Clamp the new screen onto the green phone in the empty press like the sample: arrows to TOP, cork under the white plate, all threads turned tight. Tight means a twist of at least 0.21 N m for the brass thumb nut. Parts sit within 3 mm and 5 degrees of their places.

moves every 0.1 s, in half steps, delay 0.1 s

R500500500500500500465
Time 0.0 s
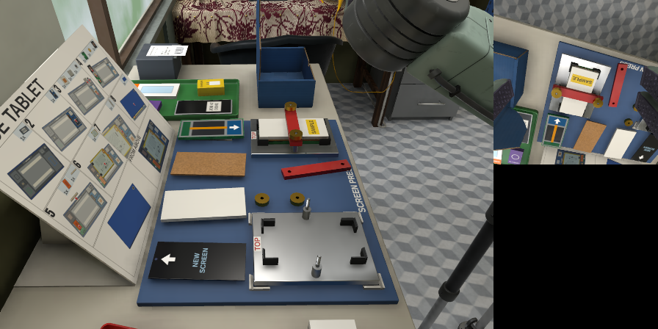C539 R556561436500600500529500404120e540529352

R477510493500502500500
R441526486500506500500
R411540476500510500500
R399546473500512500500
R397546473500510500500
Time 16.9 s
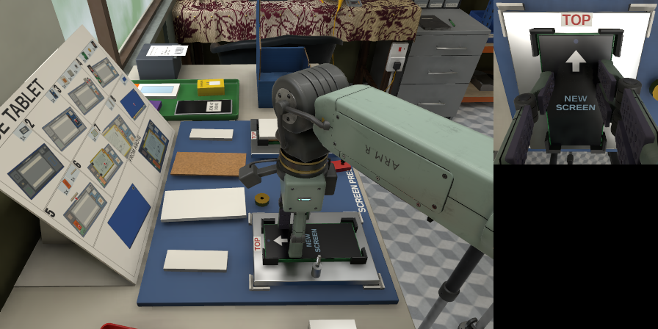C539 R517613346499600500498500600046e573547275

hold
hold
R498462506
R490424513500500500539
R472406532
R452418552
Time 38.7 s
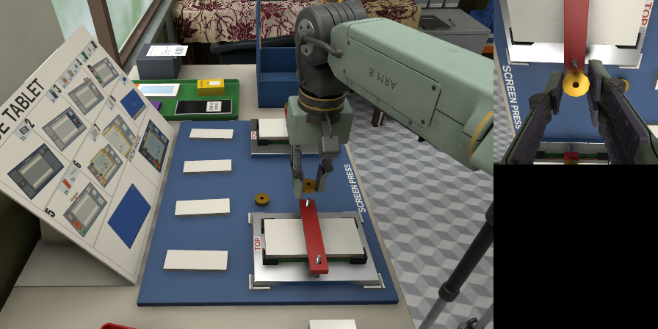C539 R524601362500600500400500494025e567539282

hold
hold
R500508500
R500516500
R500520500
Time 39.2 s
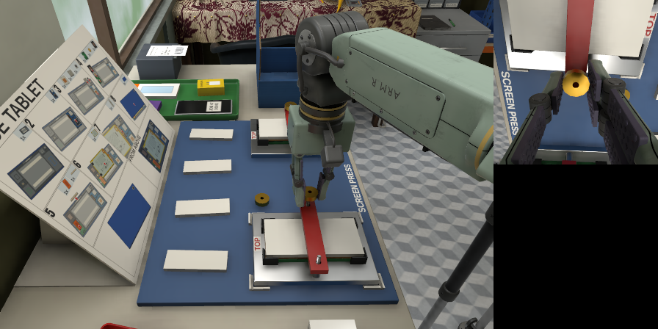C539 R524603361500600500400500492025e568539282

R500514500
R500508500
hold
hold
R500500500500548500500
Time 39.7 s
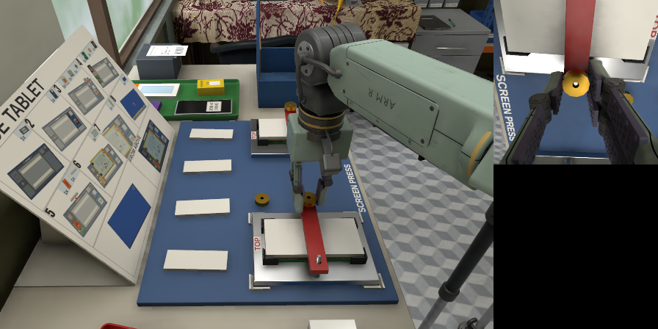C539 R524606361500600500400499492025e567540282

R500500500500598500500
R500500500501624498500e485550490
R500500500500626500500
R500500500500624500500
R500500500500624500500e486546499
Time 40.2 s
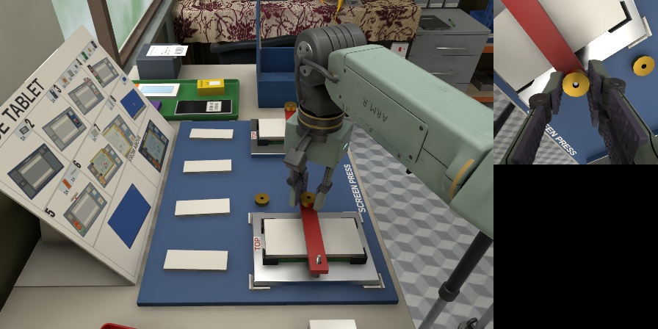C539 R524606361499600500423499563025e565548280

R500500500500624500500
R500500500498624499500
R499500502498626499500
R500500500500626500500e497506501
R500500500500626500500
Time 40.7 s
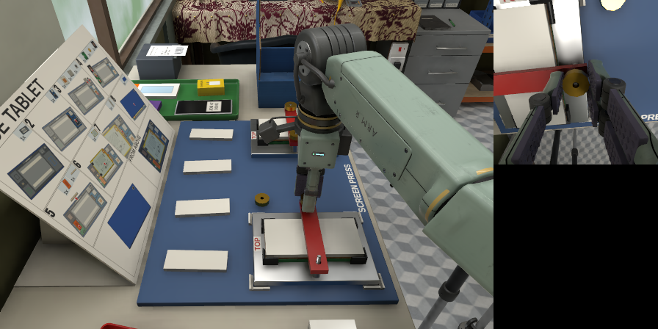C539 R524606361500600500521500598025e562558280

R500500500500626500500e497508501
R502500501498624499500e503490499
R502500501500626500500
R502500501500626500500e497508501
R502500501500628500500e499496502
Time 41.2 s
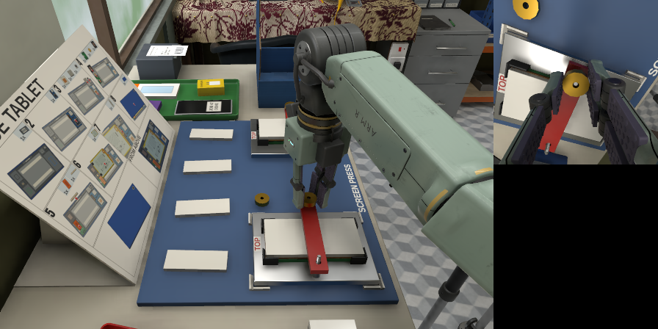C539 R524606361500600500597500526025e562558280

R502500501500626500500
R502500501500626500500e500500500
R500500500500624500500e503494499
R503500499500626500500
R501500498500624500500e500502500
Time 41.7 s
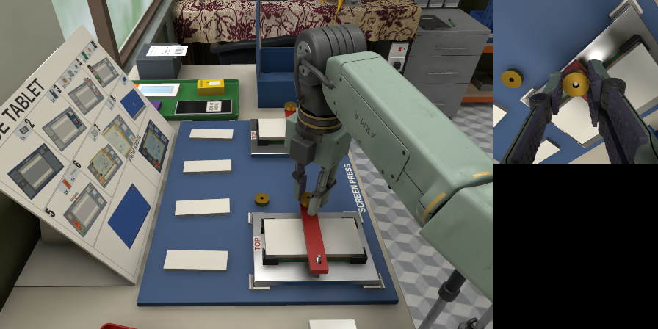C539 R525606361500600500565500424025e562558280

R501500498500626500500e503496499
R501500498500624500500
R500500500500624500500
R500500500500624500500
R500500500500618500500
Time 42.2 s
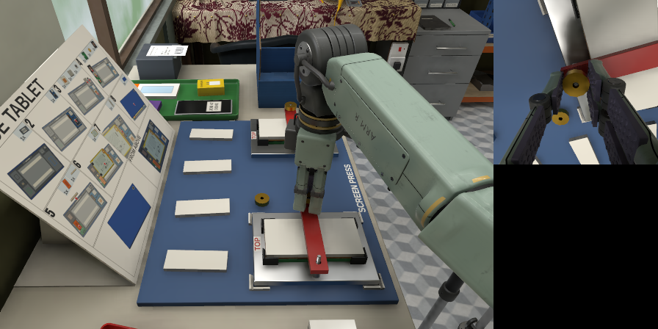C539 R525606361500600500462500407025e561561280

R500500500500576500500
R500500500500532500500
hold
hold
R503500497500492500510
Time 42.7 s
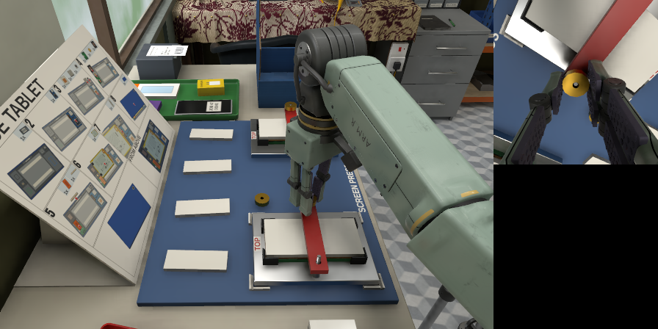C539 R524606361500600500419500442025e560565280

R506500496500478500509
R505500498500438500500
R501500503500398500500
R500500504500378500500
R500500504500374500500
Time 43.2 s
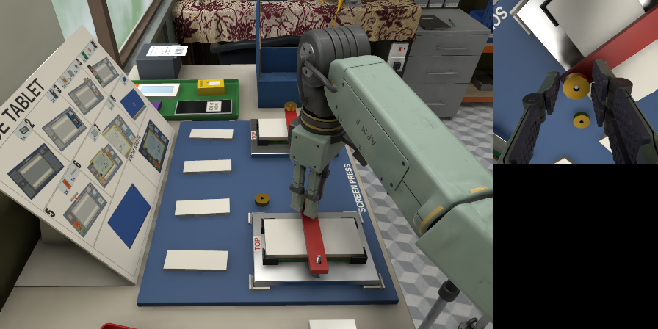C539 R525606361500600500448500414034e561562280

R500500504500374500500
R499500504500374500500
R497500503500374500500
R497498503502372501500e513452505
R497500501502372501500
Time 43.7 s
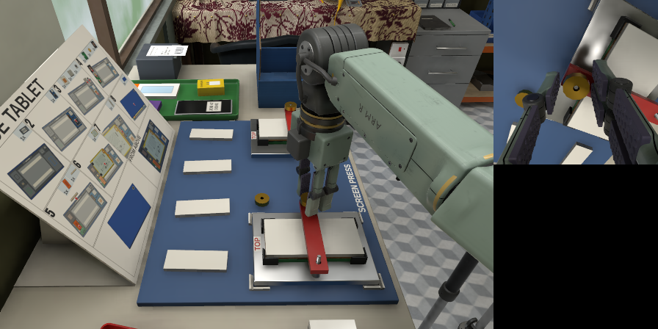C539 R525606362500600500554500416034e563552280

R497500501500372500500
R496500500500374500500
R496500500500372500500e504486501
R496500499502372501500e503500497
R496500499502370501500e497514497
